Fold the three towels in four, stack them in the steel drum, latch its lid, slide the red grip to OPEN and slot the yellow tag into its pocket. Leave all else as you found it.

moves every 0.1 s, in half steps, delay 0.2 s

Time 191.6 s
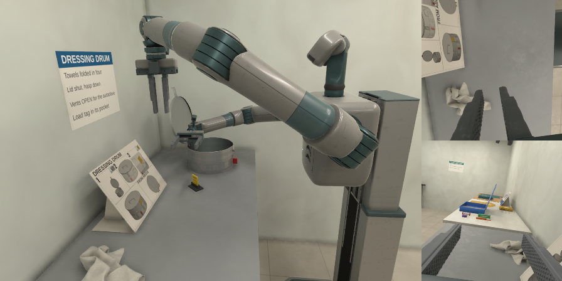C517 R465592532485503401401500515100e555579627 L453545473500600500600500501027e503497406

L458624469502444501500e473552479
L458622469502444501500e473552482
L456624468500444500500e473554489
L453624469502444501500
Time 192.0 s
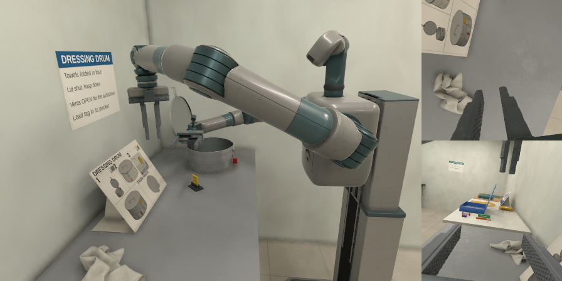C517 R465592532485504401401500515100e555579627 L445567468500600500594500533027e499506401

L453626469502444501500
L455624467502444501500
L456624468500444500500
L456624468500444500500
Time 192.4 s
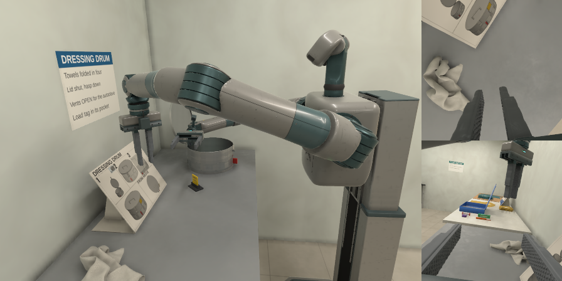C517 R465592532485504401401500515100e555579627 L437588463500600500578500562027e495515399

L455624470499444502500
L455624470501444503500e476570515
L455624470501444503500e477570520
L455624467501442503500
